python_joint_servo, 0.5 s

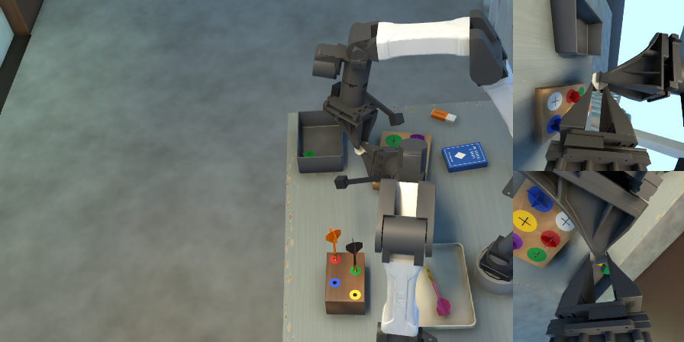R joints 28 28 67 76 77 34, 380 -62 137, 3 27 -96, 9 96 27, 25. L joints 63 8 135 -32 114 -96, 364 -51 129, 75 -57 -34, 11 -40 91, 18. Camera -246 841 1323, 49 -45 -75, -77 -62 -13
right.servo_j([0.484, 0.492, 1.173, 1.324, 1.345, 0.591])
right.gripper.move(0.025)
left.servo_j([1.093, 0.148, 2.357, -0.550, 1.985, -1.668])
left.gripper.move(0.018)

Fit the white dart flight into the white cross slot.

right.servo_j([0.484, 0.489, 1.177, 1.320, 1.341, 0.591])
right.gripper.move(0.040)
left.servo_j([1.093, 0.149, 2.353, -0.544, 1.988, -1.662])
left.gripper.move(0.016)
